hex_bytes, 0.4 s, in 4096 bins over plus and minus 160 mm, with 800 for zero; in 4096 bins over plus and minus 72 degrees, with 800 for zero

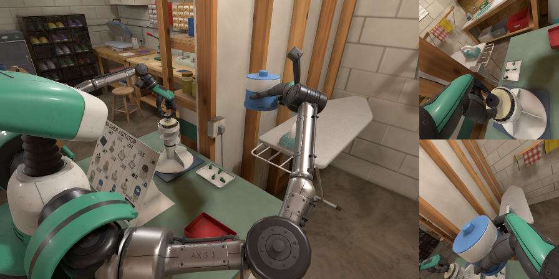R 175 255 727, -61 37 71, 76 2 64, 91, tips 15 -11 123, 20 96 126, 4 95 126, -13 93 122, -28 94 107. L -193 467 1040, -2 100 0, -100 -2 4, 17, tips 14 -25 125, 15 -70 126, 6 -44 74, -10 -40 66, -21 -39 59. Base. Camera 738, 0 50 87, 100 0 0

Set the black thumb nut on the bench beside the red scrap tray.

80080080080080080034C8008008008008008008008008008008008008008008008107FE80180980935FFF08117547D28268C57CC8038027CE8017FF7D18017F27DA800800800
